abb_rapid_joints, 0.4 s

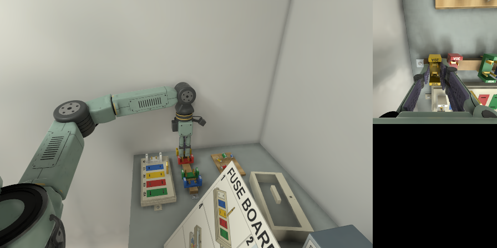R joints -68 105 85 87 75 96 5, 733 221 45, -1 0 -100, -42 -91 0, 23. Torso joints 582. Base. Camera 336 -334 524, 53 71 -46, 81 -59 2
MoveAbsJ [-68.4,104.8,84.7,86.7,75.2,96.2,5.1], vmax, fine, tool0;
g_MoveTo 23.1;
Set_torso [581.8];
Set_base [0.0,0.0,0.0];

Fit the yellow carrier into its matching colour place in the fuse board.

MoveAbsJ [-72.1,110.0,78.8,89.5,69.6,100.9,3.6], vmax, fine, tool0;
g_MoveTo 0.3;
Set_base [-0.3,0.0,0.0];
